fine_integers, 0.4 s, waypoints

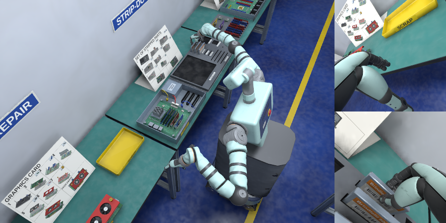R 687 -559 66, 1 3 -100, 100 -6 1, 5, tips 13 30 105, 18 46 106, 3 47 105. L 319 488 113, 0 0 -100, -87 -50 0, 81, tips 13 10 103, 18 -89 104, 3 -90 105. Base. Camera -15 1029 1511, 32 -50 -80, -88 -47 -6
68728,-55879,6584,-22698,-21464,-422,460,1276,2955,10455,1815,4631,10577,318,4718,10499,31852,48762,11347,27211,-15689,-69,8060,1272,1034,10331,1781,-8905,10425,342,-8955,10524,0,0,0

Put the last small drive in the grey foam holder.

68713,-55828,6449,-22695,-21462,-399,607,1269,2822,10456,1809,4731,10576,338,4828,10502,31879,48779,11322,27204,-15684,-56,8060,1268,1034,10331,1784,-8905,10425,342,-8955,10524,8,-21,4
